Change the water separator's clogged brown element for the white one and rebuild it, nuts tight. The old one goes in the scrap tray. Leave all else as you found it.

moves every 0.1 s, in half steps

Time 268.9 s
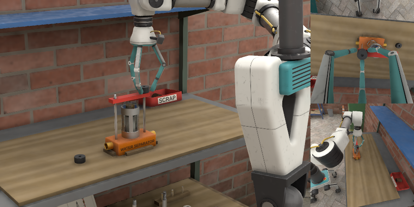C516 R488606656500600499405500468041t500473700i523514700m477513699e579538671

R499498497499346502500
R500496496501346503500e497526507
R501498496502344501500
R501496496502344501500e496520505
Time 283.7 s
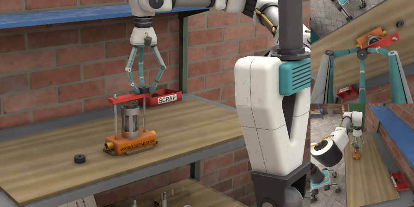C516 R488606656500600500402500520040t500474699i523513699m477513700e579537671

R499496497500342500500e501522507
R500498496502342501500
R500496496501348503500
R501498496500368500500e500522506
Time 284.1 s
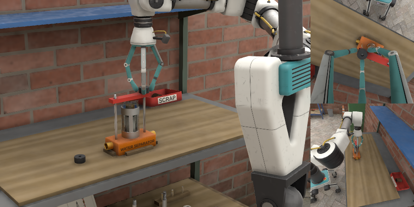C516 R488606656500600500422500438040t500474699i523513699m477513700e578541672

R501498498500394500500t500502500i498499500m503498499
R501498498500432500500t500508500i496498500m505497499
Rt500504500m504498500
Rt500504500i496498500m503498500
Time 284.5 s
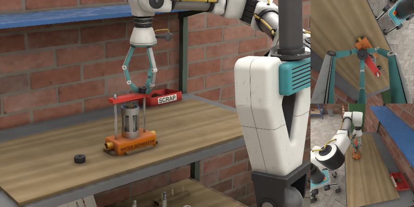C516 R488606656500600499459499409032t500479699i520512699m481511699e578543672

Rt500499500i501500500m503498500
Rt500502499i497498499
Rt500509498i489493497m511494497
Rt500512497i485491495m515492495
Rt500511497
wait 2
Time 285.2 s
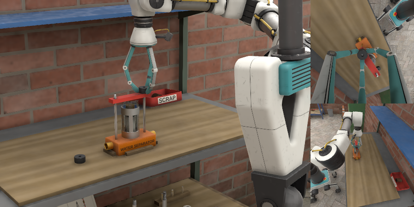C516 R488606656500600499460499408028t500480699i518511699m482510699e578543672

R500496496500524500500
R500496496500554500500
R500498496500590500500e503486497
R500498496500618500500i485493495m514492495
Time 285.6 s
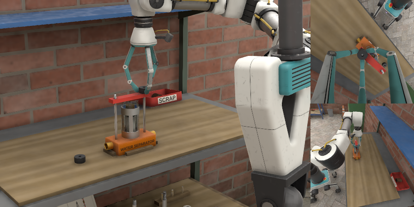C516 R488606656500600499434499425028t500480699i519510699m483510699e578542672

R500498496501634498500
R500498496501642498500e500480494
R499498497501642498500t500512496i483493494m516490494
R500496496500644500500i482493494
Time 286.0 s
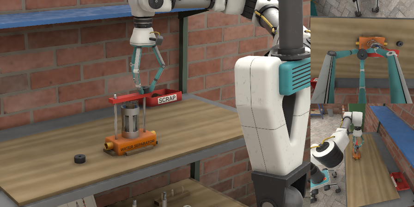C516 R488606656500600500400500493028t500480699i518510699m483510699e579539671

R499496497500644500500e505478493
R499498497500644500500t500513496
R499496497500644500500i482492494m518490493
R499498497500644500500t500514496i481491494m519490493e505480493
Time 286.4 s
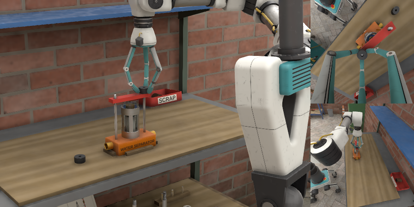C516 R488606656500600500426500567028t500480699i518510699m482509699e579535670

R499498497500644500500t500515495i480491493m520489492
R499498497500644500500e506472490
R499498497500644500500
R499496497500644500500
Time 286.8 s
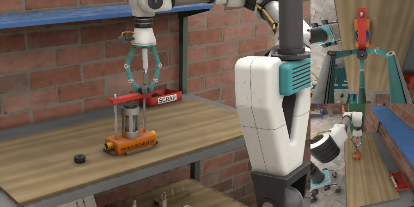C516 R488606656500600500496500600027t500480698i517511699m482509699e579531668

R499496497500636500500e500476489
R499496497500622500500
R501496498500600500500
R501496498500576500500
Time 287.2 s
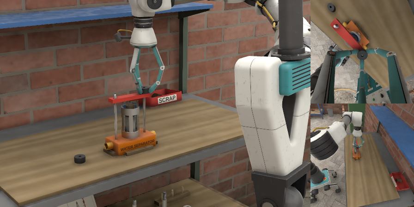C516 R488606656500600500558500581027t500481698i517511699m482509699e579527666

R501496498500548500500t500512497i484491495m518491494
Rt500509498i487493496m515493495
hold
Rt500511497i484493495m517492494
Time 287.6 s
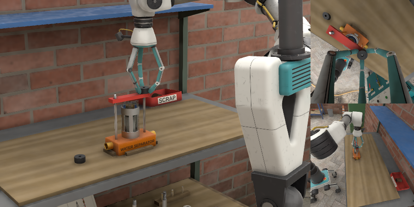C516 R488606656500600500570500571028t500480699i518511699m482510699e579526666

Rt500513496i482492494m519490493
Rt500515495i480490493m521489492
Rt500508498i490495497m511494497
Rt500499500i501500500m500500501
Rm499501500
Rt500498500i501501500m499501500
Rt500498500i502501500m499501499
Rt500498500i502502500m498501500
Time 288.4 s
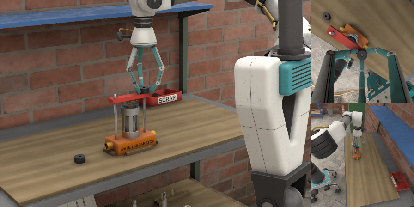C516 R488606656500600500570500571033t500477699i520512699m480511700e580526666

Rt500495500i505503500m496503500
Rt500495500i504502500m496503500
hold
hold
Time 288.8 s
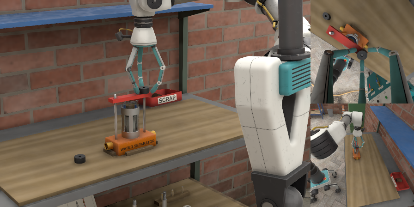C516 R488606656500600500570500571044t500472699i524514699m475514699e580526666

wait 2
R500496496
R500490496
R500478496
R501466498e500486494
R491452490500494500500
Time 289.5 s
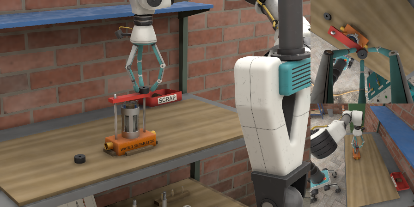C516 R488604656500600500570500571044t500472699i524514699m475514699e580525665

R475438477500484500500
R449436456500458500500
R423446435502422501500
R404464421502392501500e401506467
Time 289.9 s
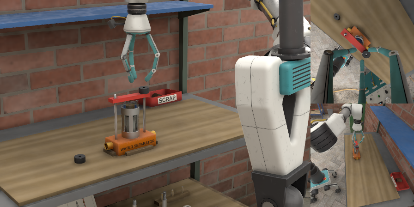C516 R482595651500600500555500583044t500472699i524514699m475514699e573521662

R397484414502372501500e390516463
R395502413500364500500e386528461
R397518414500360500500e388542462
R400536415500358500500e393552462
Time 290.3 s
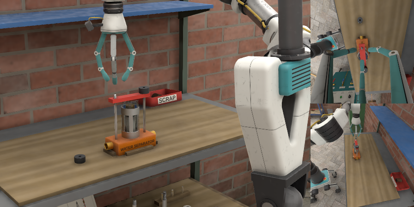C516 R465594638500600500486500599044t500472699i524514699m475514699e555525655

R405554419499358502500e398564464
R413570427501358503500e408568466
R421586434501358503500e418578469
R432600443501358503500e429578474
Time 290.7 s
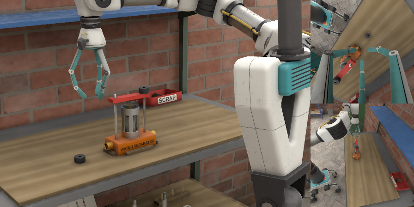C516 R450604626500600500419500559044t500472699i524514699m475514699e539535649

R445612450499358502500e440584478
R457620461499364502500e452586485
R469628470499370502500e462590492
R480624479501394503500e472580495
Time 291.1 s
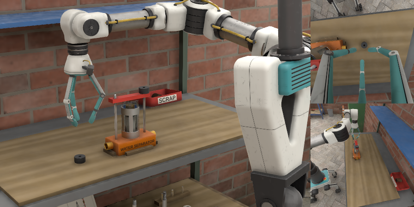C516 R442623619500600499401500486044t500472699i524514699m475514699e530548646

R487608489502426501500
R495576491502458501500
R500542494
hold
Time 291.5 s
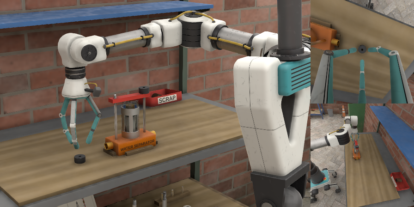C516 R440638617500600500411500454044t500472699i524514699m475514699e528557646

R501504498
hold
hold
R501504498
R501512498
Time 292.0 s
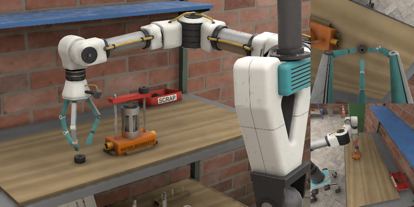C516 R440639618500600500411500454044t500472699i524514699m475514699e528557646

R501526496
R499536497
R500544496
R501546498
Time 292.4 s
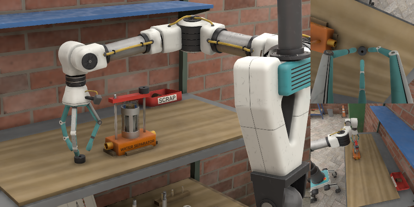C516 R440644618500600500411500454044t500472699i524514699m475514699e527560646

R501540496
R501526498
R501514496
hold
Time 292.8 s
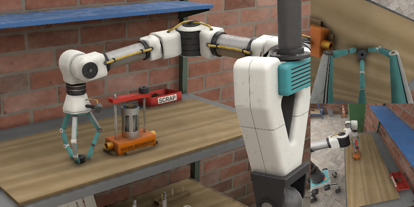C516 R440650618500600500411500454044t500472699i524514699m475514699e527563646

hold
Rt500502500i498499500m502499500
Rt500507500i493496500m507496500
Rt500511500i491494500m510495500
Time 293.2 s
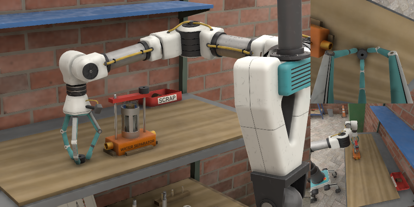C516 R440650617500600500411500454034t500477699i520512699m480512699e527564646

Rt500504500i495497499m506497499
Rt500508498i488493496m512493496
Rt500514495i480489492m520488492
Rt500515494
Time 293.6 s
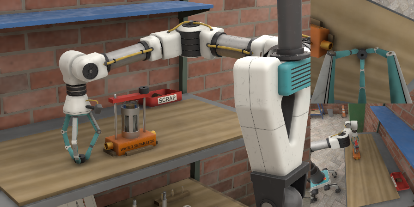C516 R440650618500600500411500454028t500480699i517510699m482511699e527564646

hold
Rt500513496m520488492
Ri481489493
hold
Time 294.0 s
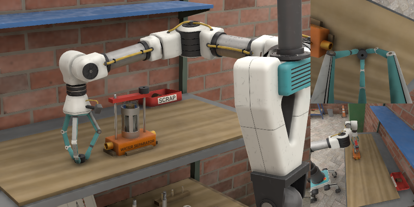C516 R440650618500600500411500454028t500480698i517510699m482511699e527564646

hold
R501488498
R501474498500496500500
R501446498500482500500e503470499
R503422499500460500500t500511497i485491494m516489494
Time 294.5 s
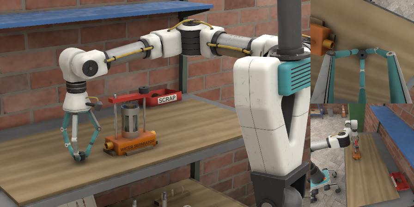C516 R440647618500600500412500452028t500480698i517510699m482511699e527562646

R507406503500426500500t500508498i488493496m513490495
R510402506500396500500
R516404509500378500500t500509498m513491495e515464510
R519406512500370500500t500511497i486492495m516491494e517464511
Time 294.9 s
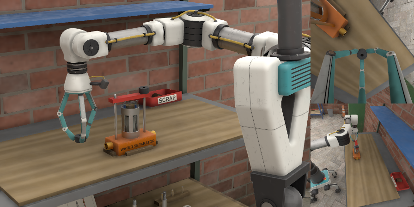C516 R441632619500600500445500416028t500479698i517510699m482510699e529555647

R525408514500368500500t500513496i484491494m518490493e520468514
R529410518500366500500t500515495i482490493m520488492e522468515
R532414521500366500500t500514496
R536416527500366500500m519487492
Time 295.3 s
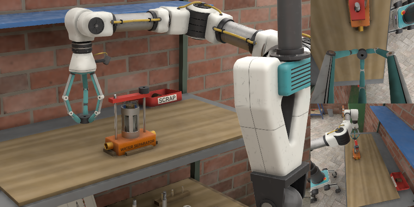C516 R445618622500600499516499401028t500480698i517510699m482510699e534549650

R544422530500366500500
R548426536502366501500e538486530
R552432538502366501500e543486532
R557436540502368501500e547488534
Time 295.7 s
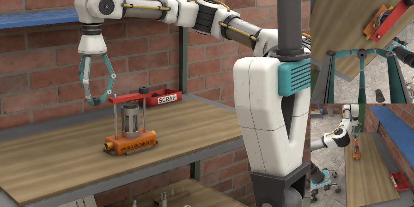C516 R453606628500600500579500438028t500480698i517510698m482510699e540547655

R564446545501372498500e552494536
R568456551501382498500e558498538
R560480543501412498500
R545500533500444500500
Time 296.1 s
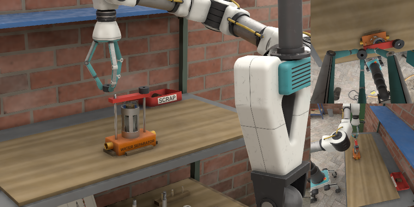C516 R463598636500600500600500500028t500480698i517510698m482510699e549546661

R526510517
R510506506
hold
R501498496
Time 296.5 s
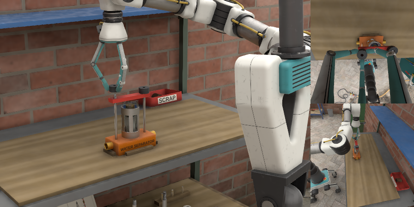C516 R466600638500600500599500511028t500480698i517510698m482510699e552547663

hold
hold
R501502498
R501506498i483489493
R503512499
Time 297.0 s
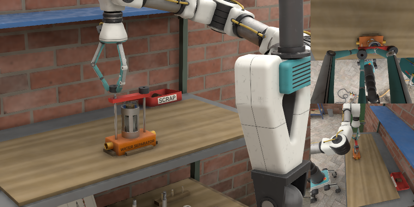C516 R466600638500600500599500511028t500480698i517510698m482510699e552548663

R501516498
R501518498
R501520498
R501516498
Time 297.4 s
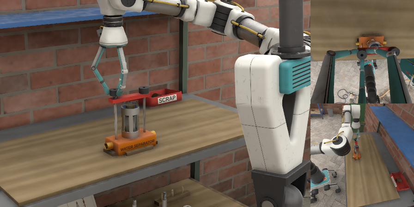C516 R466604639500600500599500511028t500479698i517510698m482510699e553549664

R501510498
R500504496500506500500
R500500496500514500500
R500500496500536500500
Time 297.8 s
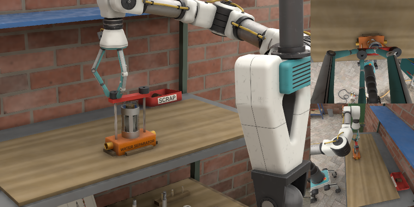C516 R466605638500600500600500509027t500479698i517509698m482510699e553550664

R500500496500560500500
R500500496500592500500e504486500
R500500496500620500500
R499500497501638498500
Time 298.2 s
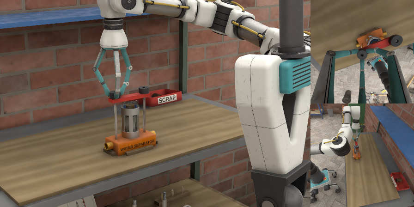C516 R466605638500600499594500466028t500479698i517509698m482510699e553549664

R499500497501646498500
R499500497501648498500i482490494m518486492e503482497
R501500498500650500500
R501500498500650500500
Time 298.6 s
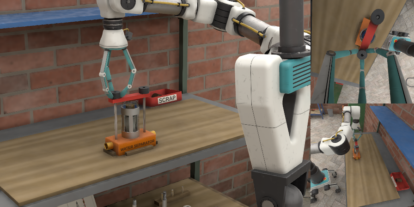C516 R466605638500600500540500408028t500480698i518509698m482510699e554546664

R501500498500650500500e506480500
R501500498501650498500
R501500498501650498500
R501500498501650498500e504480495
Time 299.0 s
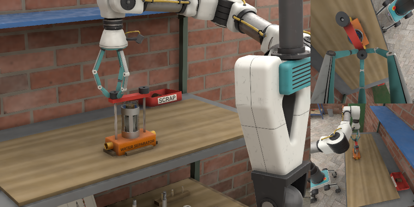C516 R466605638500600500459500409028t500479698i518509698m482509699e554542663

R501500498500650500500
R501500498500650500500e507472494
R501500498500650500500
R501500496500650500500i481491494
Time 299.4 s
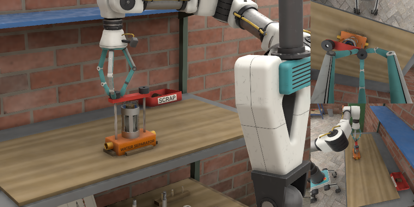C516 R466605638500600500405500470028t500480698i518509699m482509698e555538662

R501500496500650500500e507476494
R501500496500650500500
R501500496500650500500
R501500496500650500500e504474491
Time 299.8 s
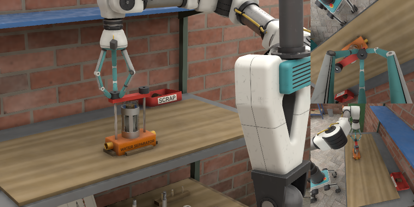C516 R466605638500600500414500550028t500480698i517509699m482509698e556534661

R501500496500650500500
R501500496500650500500m519488493e501466486
R501500496500650500500
R501500496500650500500
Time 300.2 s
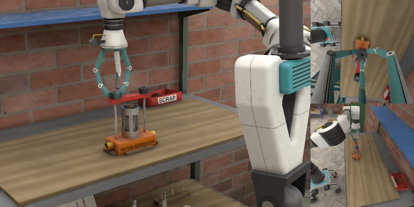C516 R466605638500600500479500598028t500480698i517510699m482509699e556529659

R501500496500646500500e501470486
R499500497500628500500
R500500496500604500500t500510497i485493495m514491495
R500500496500566500500t500504499i495498499m505497499
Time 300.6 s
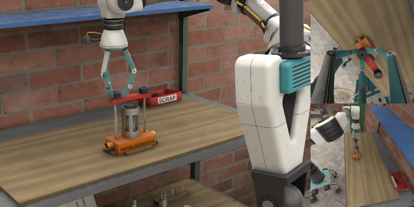C516 R466605638500600500551500586028t500480698i517510699m482510699e556524656

R501500498500534500500t500499500i501500500m499500500
Rt500499500m499500500
Rt500498500i501501500m499500500
Rt500498500i502501500m498501500
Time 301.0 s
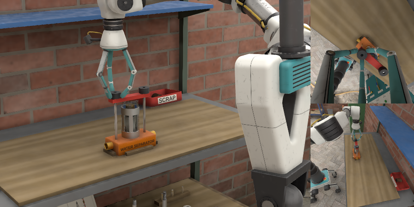C516 R466606638500600500563500578032t500477698i519510699m480511699e556523656

Rt500498500i502501500
R500496496i502501500
R500496496500496500500i502502500m499501500
R500496496500474500500t500498501m499501500
R500498496500446500500m499501500e498512506
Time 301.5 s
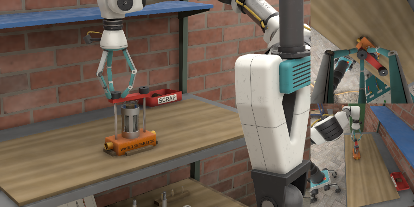C516 R466606638500600500561500579038t500475699i522513699m478512699e556523656

R501498496500408500500
R501498498500378500500m499501500
R501498498500358500500e499538519
R501498498499348502500
